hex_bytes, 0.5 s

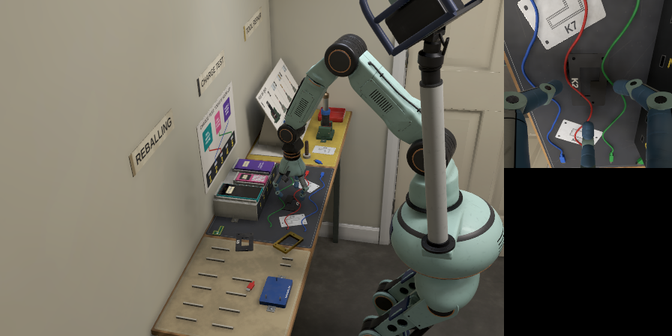R 74 1135 1612, 0 100 0, -65 0 76, 74, tips 0 -45 147, 39 23 147, -39 23 147. Base. Camera 1958, -3 54 84, 100 6 0

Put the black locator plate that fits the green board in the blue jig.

7FB7FB8F480F7E88007A9800800800800800800800800800800800800
